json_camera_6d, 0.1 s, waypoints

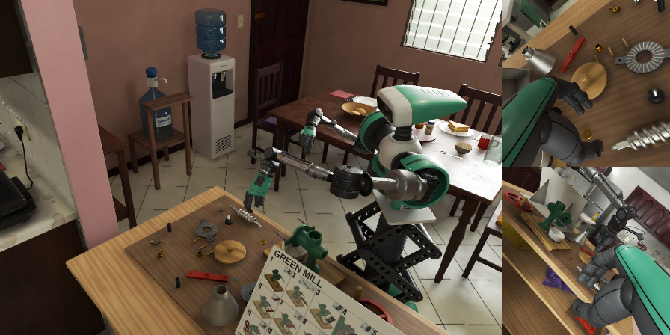R 269 -71 1719, -20 98 6, -27 1 -96, 23, tips 15 28 124, 23 65 126, 6 66 125, -10 40 66, -22 39 59. L 12 150 1445, -1 81 59, 60 -47 65, 46, tips 15 -17 124, 23 -77 125, 6 -77 125, -10 -40 66, -22 -39 60. Base. Camera 1026, 4 -85 -52
{"right": {"position": [0.269, -0.071, 1.719], "rotation": [0.943, 0.209, -0.259, -0.266, 0.005, -0.964], "gripper": 0.023, "thumb": [0.015, 0.028, 0.124], "index": [0.023, 0.065, 0.126], "middle": [0.006, 0.066, 0.125], "ring": [-0.010, 0.040, 0.066], "little": [-0.022, 0.039, 0.059]}, "left": {"position": [0.012, 0.150, 1.445], "rotation": [-0.800, -0.362, 0.479, 0.600, -0.467, 0.650], "gripper": 0.046, "thumb": [0.015, -0.017, 0.124], "index": [0.023, -0.077, 0.125], "middle": [0.006, -0.077, 0.125], "ring": [-0.010, -0.040, 0.066], "little": [-0.022, -0.039, 0.060]}, "base": [0.000, 0.000, 0.000]}

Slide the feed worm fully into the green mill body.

{"right": {"position": [0.269, -0.071, 1.719], "rotation": [0.941, 0.214, -0.263, -0.269, -0.001, -0.963], "gripper": 0.023, "thumb": [0.015, 0.027, 0.124], "index": [0.023, 0.064, 0.125], "middle": [0.006, 0.065, 0.125], "ring": [-0.010, 0.041, 0.066], "little": [-0.021, 0.039, 0.060]}, "left": {"position": [0.008, 0.154, 1.476], "rotation": [-0.761, -0.383, 0.524, 0.649, -0.422, 0.633], "gripper": 0.046, "thumb": [0.015, -0.016, 0.124], "index": [0.024, -0.077, 0.125], "middle": [0.006, -0.078, 0.125], "ring": [-0.010, -0.040, 0.066], "little": [-0.022, -0.039, 0.060]}, "base": [0.000, 0.000, -0.001]}
